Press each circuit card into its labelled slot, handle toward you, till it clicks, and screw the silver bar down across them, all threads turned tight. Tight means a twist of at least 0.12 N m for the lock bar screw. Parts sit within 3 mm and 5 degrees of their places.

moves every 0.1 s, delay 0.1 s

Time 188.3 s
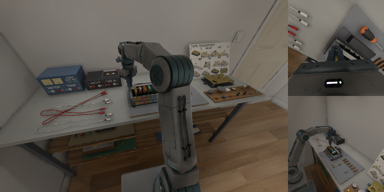C540 R480598397498600500567501574008e523533320

R501500500500559500500
R501500500500559500500
R501500501499559500500
R501500501499560500500
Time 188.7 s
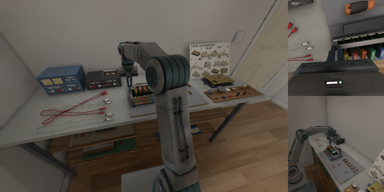C540 R480598397498600501600502502008e520532318

R502500501500559500500
R502500501500559500500
R502500501500559500500
R502500501500560500500
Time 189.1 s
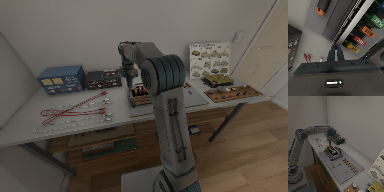C540 R480598397498600500562501422008e516532316

R502500500500560499500
R502500500500560500500
R502499500500559500500
R502499500499559500500
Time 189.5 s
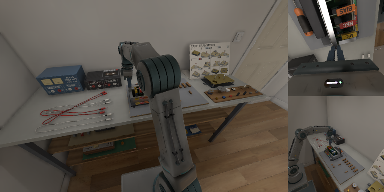C540 R480598397499600501485501401008e513532315

R502499500499559499500
R502499500499552499510
R502499500500514499507
R501500500501471500500
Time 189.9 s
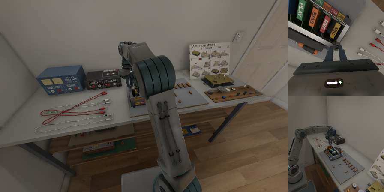C540 R480598397500600500432500427015e510533314

R500500500501445500500
R500500500500439500500
R499500500500439500500
R500500500500440500500
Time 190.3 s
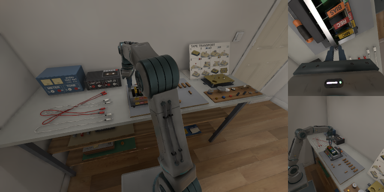C540 R480598397499600500504501400015e514533315

R500500500500440500500
R500500500500440500500
R500500500500440500500
R500500500501440500500
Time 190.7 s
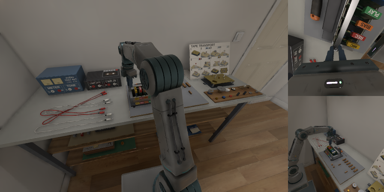C540 R480598397499600500569501428015e516532316

R500500500501439500500
R500500500500439500500
R500500500500440499500
R500500500500440500500
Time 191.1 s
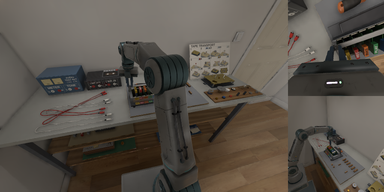C540 R480598397499600500599501513015e519533318

R500500500500440500500e511501506
R500500500500440500500
R500501500500440500500
R500501499500439500500
